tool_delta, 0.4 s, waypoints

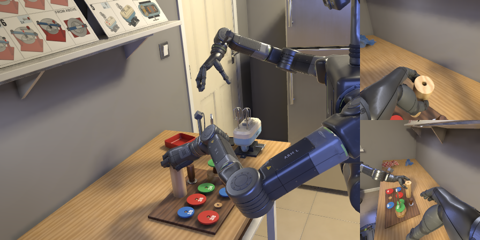R 96 397 1426, 17 87 -47, -94 0 -35, 96, tips 15 -12 123, 21 106 124, 4 106 125, -13 107 122, -28 104 102. L -90 595 1178, -21 68 70, 96 0 29, 45, tips 15 -17 124, 24 -76 125, 6 -77 125, -10 -42 56, -22 -42 51. Base. Camera 751, -4 35 94, 99 12 0

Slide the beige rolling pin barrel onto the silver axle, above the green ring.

R500499500500500501500t500500500m500500500r500500500l500500500 L537500466500500500485t502476495i499512498m500511497r500499499l500500500 B500500500
